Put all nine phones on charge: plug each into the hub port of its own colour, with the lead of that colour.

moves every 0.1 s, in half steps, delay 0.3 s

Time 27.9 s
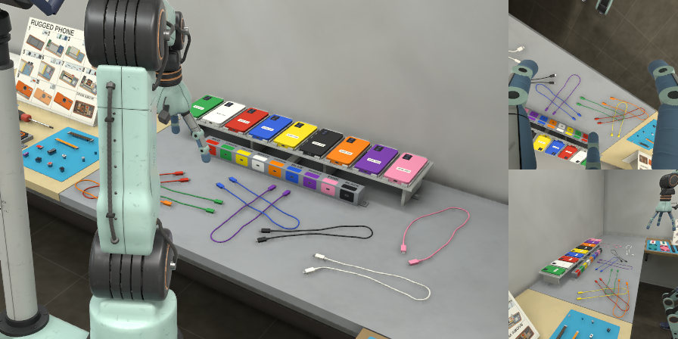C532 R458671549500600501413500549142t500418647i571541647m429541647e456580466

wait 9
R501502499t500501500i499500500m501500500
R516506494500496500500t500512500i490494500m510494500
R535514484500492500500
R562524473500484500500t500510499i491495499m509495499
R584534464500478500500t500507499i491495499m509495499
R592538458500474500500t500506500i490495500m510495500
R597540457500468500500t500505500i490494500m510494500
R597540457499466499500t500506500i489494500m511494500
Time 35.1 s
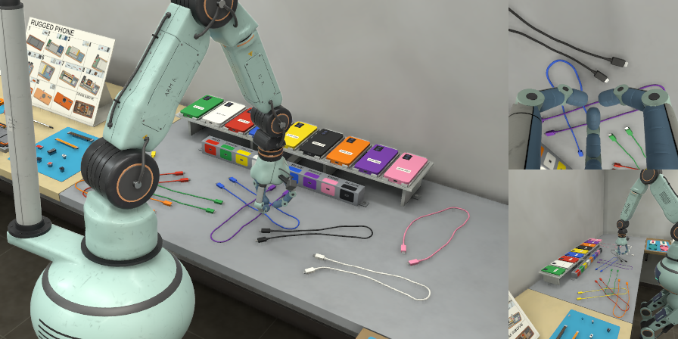C532 R511738589500600500400500497016t500484632i514508633m486508633e476599565

R511514485
R516526479500496500500
R518538478500496500500
R512546486500494500500
R503550494500494500500
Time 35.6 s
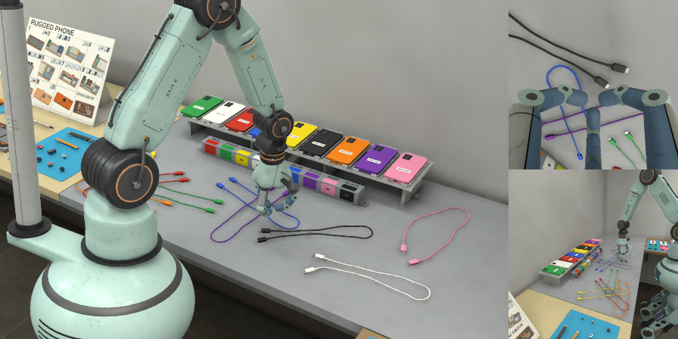C532 R512741587500600500400500495016t500484632i514508633m486508633e478600565

R500538506499496499500
R498526513499496499500
R498524510
R500526503
R500518500
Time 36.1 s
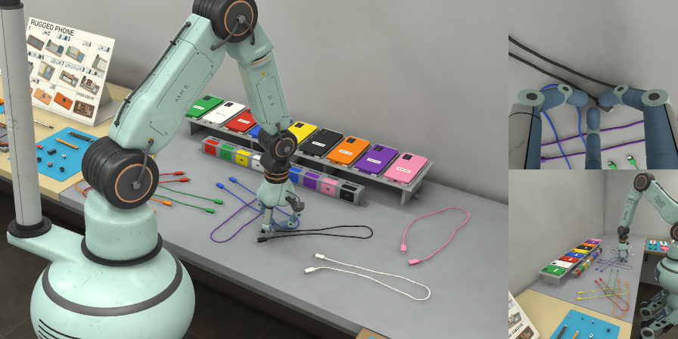C532 R515752585500600500400500490016t500484632i514508633m486508633e486608569

hold
hold
Rt500499503
hold
R497506500t500498504
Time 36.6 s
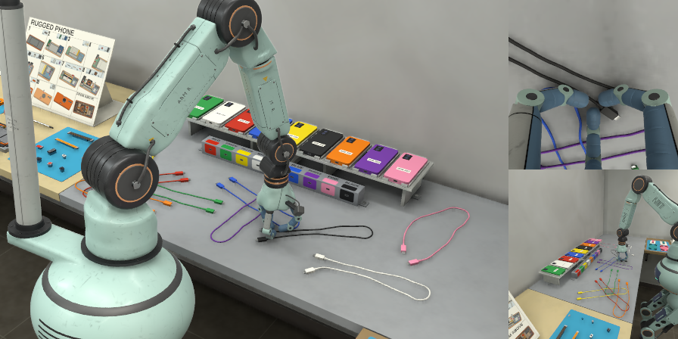C532 R515756586501600500401501490015t500485631i514508633m487508633e488611572

Rt500497503i496497500m504497500
R497508500t500497502
Rt500498502i495497500m504497500
Rt500498502i495498500m504498500
Rt500498502i496498500m504498500
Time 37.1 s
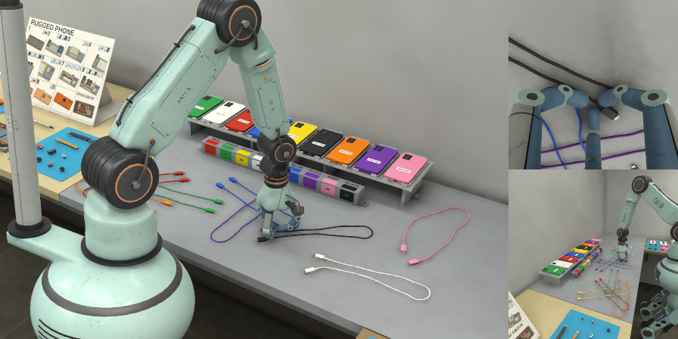C532 R515756586501600500401501490013t500485631i512507633m488507633e488611572

Ri500501500m504498500
Ri499500500m501500500
Rt500502501i495498497m504498497
hold
hold
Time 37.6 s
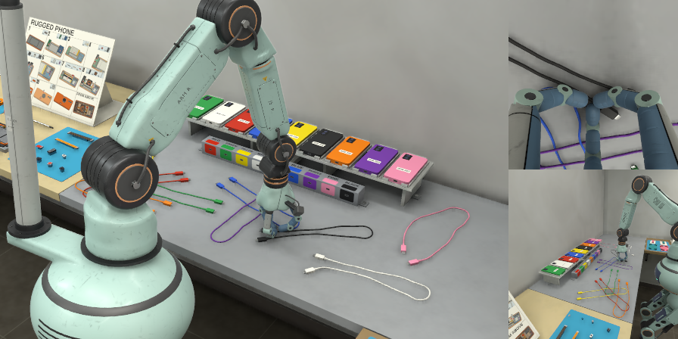C532 R514756586501600500401501490007t500484630i509504632m493504632e488611572

R497504500
R497498500
R497490500
R500482500t500502500i495497497m505498497
R500476500
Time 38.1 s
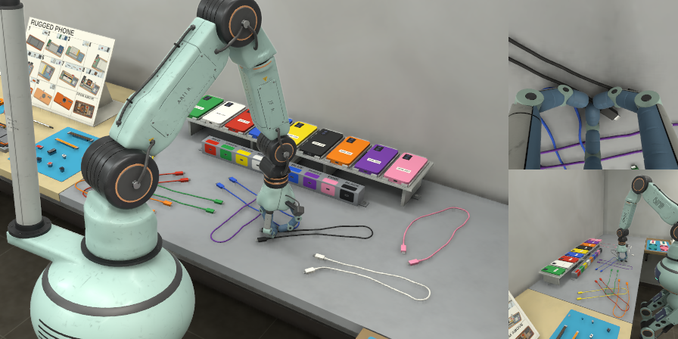C532 R515756586501600500401501490006t500485631i508504632m492503632e488611572

R500474500t500502499i494498497
R500472500i494498497m506499497
R500482500
hold
R500500500t500501500
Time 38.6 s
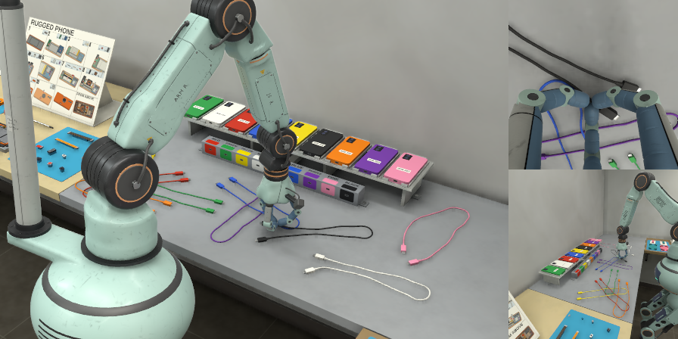C532 R514750586500600500400500490004t500486631i507503632m492502632e485607570

Rt500501500
R500500500500502500500
R508496503500508500500
R517492506500516500500
R529490511500532500500
R540486517500546500500t500501500
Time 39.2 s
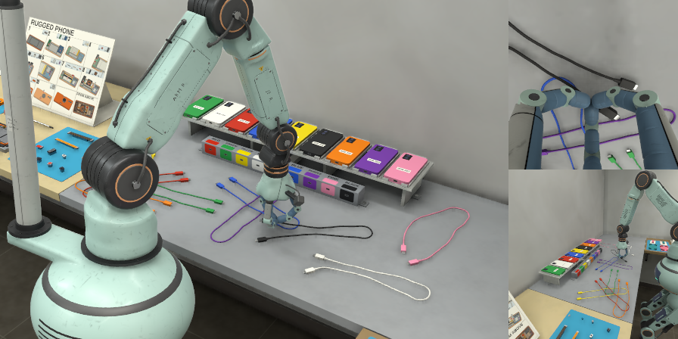C532 R514748586500600500400500491003t500487631i507503633m492502632e484606569

R546488517500558500500
R547492516500566500500i494498497
R547494519499568501500
R547496519497568500500
R547500519499570499500i493498496
